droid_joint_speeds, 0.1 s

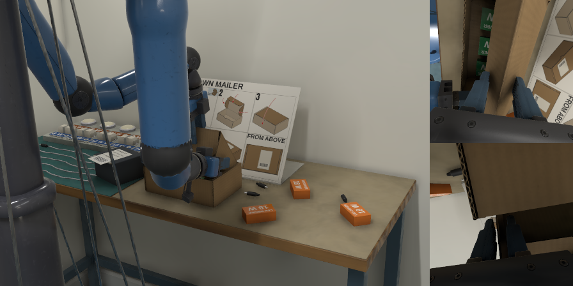R joints -33 -6 75 -96 -33 107, 531 -67 111, 97 -1 -25, 1 100 0, 20. L joints -25 19 85 -4 -96 -66, 539 18 173, 15 1 -99, 99 -1 15, 39. Torso joints 818. Base. Camera -709 -799 670, 81 49 -33, 51 -86 -3

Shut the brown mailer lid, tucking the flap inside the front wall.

[-0.12, -0.15, 0.20, 0.13, -0.11, -0.11, 0.79, 0.00, 0.00, 0.01, 0.00, 0.00, 0.00, 0.59, 0.000, 0.000, 0.000, 0.00]
